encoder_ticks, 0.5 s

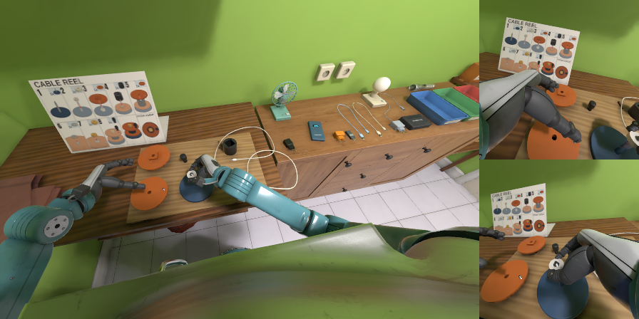R joints 16 9 -51 110 -3 -53 84, 416 94 930, 11 76 -65, 99 -14 0, 14, tips 15 26 125, 15 66 126, 7 44 65. L joints -14 39 5 125 39 -43 63, 435 267 961, 35 -68 -64, -89 -45 0, 96, tips 15 12 123, 21 -106 124, 4 -106 125. Torso joints 369. Base. Camera 118 -14 1414, 55 -11 -83, -20 -98 0
2235,2152,1471,3294,2011,1445,3002,14,15,26,125,15,66,126,7,44,65,1890,2493,2102,3475,2496,1559,2769,96,15,12,123,21,-106,124,4,-106,125,369,0,0,2048

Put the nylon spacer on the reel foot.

2224,2152,1471,3265,2002,1481,3003,0,17,32,123,16,60,124,7,44,65,1890,2493,2102,3475,2497,1559,2769,96,15,12,123,21,-106,124,4,-106,125,369,0,0,2048
